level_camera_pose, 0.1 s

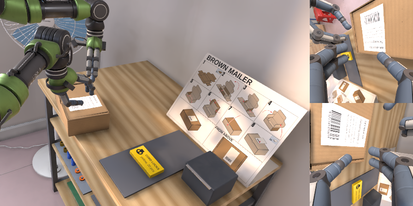R -159 516 756, 46 73 50, 50 -68 54, 30, tips 0 -26 147, 12 21 147, -12 21 147. L -153 493 859, 9 70 -71, -9 72 69, 52, tips 0 38 146, 12 -32 146, -12 -31 146. Base. Camera 1433, 9 56 83, 99 -15 0
R460629439546573550550432554030t500500500i500500500m500500500 L462623465509570429491572569052t500500500i500500500m500500500 B500500500

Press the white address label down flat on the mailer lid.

R469625422547573550550432554047t500492499i500512500m500513500 L458619473509570429491572569046t500498500i500501500m500499500
